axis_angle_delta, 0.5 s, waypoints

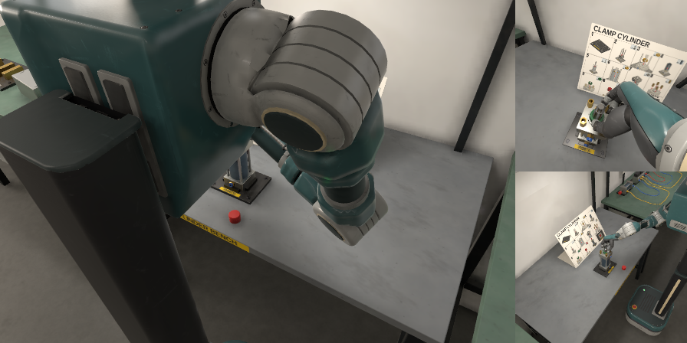R 406 210 196, 3 40 -91, 100 -7 0, 13, tips 15 27 124, 15 67 125, 6 43 74, -10 40 66, -21 40 59. Base. Camera -216 -287 771, 61 42 -67, 53 -85 -6

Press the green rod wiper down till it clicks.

position: 0.0 0.0 -0.8; rotation: -0.52 0.65 -0.55 0.8; gripper: 1.3; thumb: 0.0 0.0 0.0; index: 0.0 0.0 0.0; middle: 0.0 0.0 0.0; ring: 0.0 0.0 0.0; little: 0.0 0.0 0.0
base: 0.0 0.1 0.0
